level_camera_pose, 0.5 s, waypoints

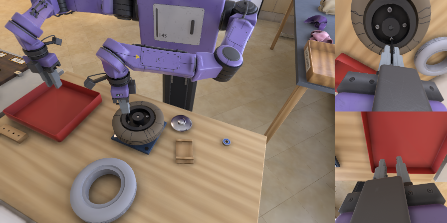R -429 466 573, 0 100 0, -98 0 21, 25. L -141 485 462, 0 100 0, 11 0 -99, 8. Base. Camera 637, 1 73 68, 100 -2 0
R393616393500600500402500521025 L465621366500600500511500401008 B500500500

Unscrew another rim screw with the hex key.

R393616393500600501402500521025 L465624366500600500511500401000 B500500499
